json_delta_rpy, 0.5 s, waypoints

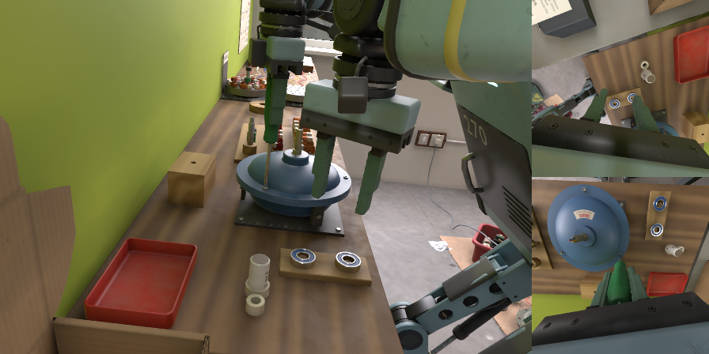R 490 53 210, -1 0 -100, -25 97 0, 27. L 400 268 183, 1 0 -100, 87 -50 1, 45. Base. Camera 484 689 387, 1 -91 -42, -99 -5 9

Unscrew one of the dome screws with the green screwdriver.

{"right": {"position": {"x": -1.4, "y": 2.9, "z": 23.8}, "rotation": {"roll": -0.1, "pitch": -0.4, "yaw": -49.1}, "grip": 0.00}, "left": {"position": {"x": 0.2, "y": 0.0, "z": 0.2}, "rotation": {"roll": 0.0, "pitch": 0.0, "yaw": -0.1}}}
